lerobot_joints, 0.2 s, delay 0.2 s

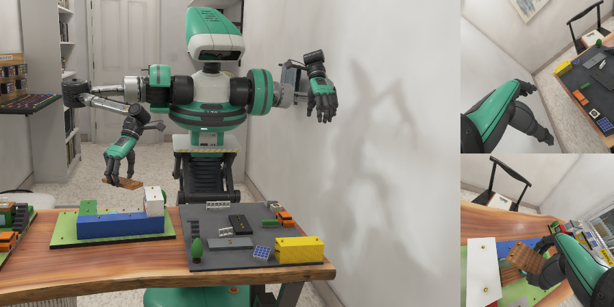R joints 78 83 -81 134 44 -85 93, 425 -324 923, 1 0 -100, 79 -61 1, 46, tips 15 16 124, 24 77 125, 6 77 125, -10 42 56, -22 42 51. L joints -37 80 80 136 89 -90 36, 360 328 1126, 0 -1 -100, -100 1 0, 96, tips 15 12 123, 21 -106 124, 4 -106 125, -13 -107 122, -28 -104 102. Torso joints 251. Base. Camera 1654 -231 1336, -95 19 -25, 19 98 5
{"right_j1.pos": 78.0, "right_j2.pos": 83.3, "right_j3.pos": -81.4, "right_j4.pos": 134.3, "right_j5.pos": 43.8, "right_j6.pos": -84.8, "right_j7.pos": 93.0, "right_grip.pos": 48, "right_thumb_x.pos": 15.1, "right_thumb_y.pos": 15.7, "right_thumb_z.pos": 124.2, "right_index_x.pos": 24.0, "right_index_y.pos": 77.0, "right_index_z.pos": 125.4, "right_middle_x.pos": 6.3, "right_middle_y.pos": 76.9, "right_middle_z.pos": 125.1, "right_ring_x.pos": -10.0, "right_ring_y.pos": 42.2, "right_ring_z.pos": 56.1, "right_little_x.pos": -21.9, "right_little_y.pos": 41.9, "right_little_z.pos": 51.1, "left_j1.pos": -37.4, "left_j2.pos": 79.5, "left_j3.pos": 80.2, "left_j4.pos": 136.2, "left_j5.pos": 88.6, "left_j6.pos": -90.0, "left_j7.pos": 35.6, "left_grip.pos": 100, "left_thumb_x.pos": 15.0, "left_thumb_y.pos": 12.0, "left_thumb_z.pos": 123.1, "left_index_x.pos": 21.1, "left_index_y.pos": -105.7, "left_index_z.pos": 124.2, "left_middle_x.pos": 4.0, "left_middle_y.pos": -106.2, "left_middle_z.pos": 125.3, "left_ring_x.pos": -12.6, "left_ring_y.pos": -106.9, "left_ring_z.pos": 121.5, "left_little_x.pos": -28.2, "left_little_y.pos": -104.4, "left_little_z.pos": 102.2, "t1.pos": 250.9, "forward.pos": 0.0, "left.pos": 0.0, "turn_left.pos": 0.0}

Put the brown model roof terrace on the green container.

{"right_j1.pos": 76.0, "right_j2.pos": 82.6, "right_j3.pos": -81.2, "right_j4.pos": 129.3, "right_j5.pos": 44.2, "right_j6.pos": -92.0, "right_j7.pos": 105.3, "right_grip.pos": 33, "right_thumb_x.pos": 15.6, "right_thumb_y.pos": 29.8, "right_thumb_z.pos": 122.2, "right_index_x.pos": 22.6, "right_index_y.pos": 69.2, "right_index_z.pos": 124.3, "right_middle_x.pos": 6.1, "right_middle_y.pos": 68.9, "right_middle_z.pos": 123.1, "right_ring_x.pos": -10.4, "right_ring_y.pos": 41.7, "right_ring_z.pos": 56.7, "right_little_x.pos": -21.5, "right_little_y.pos": 41.9, "right_little_z.pos": 50.9, "left_j1.pos": -37.4, "left_j2.pos": 79.5, "left_j3.pos": 80.2, "left_j4.pos": 136.2, "left_j5.pos": 88.6, "left_j6.pos": -90.0, "left_j7.pos": 35.6, "left_grip.pos": 100, "left_thumb_x.pos": 15.0, "left_thumb_y.pos": 12.0, "left_thumb_z.pos": 123.1, "left_index_x.pos": 21.1, "left_index_y.pos": -105.7, "left_index_z.pos": 124.2, "left_middle_x.pos": 4.0, "left_middle_y.pos": -106.2, "left_middle_z.pos": 125.3, "left_ring_x.pos": -12.6, "left_ring_y.pos": -106.9, "left_ring_z.pos": 121.5, "left_little_x.pos": -28.2, "left_little_y.pos": -104.4, "left_little_z.pos": 102.2, "t1.pos": 250.9, "forward.pos": 0.0, "left.pos": -0.1, "turn_left.pos": 0.0}
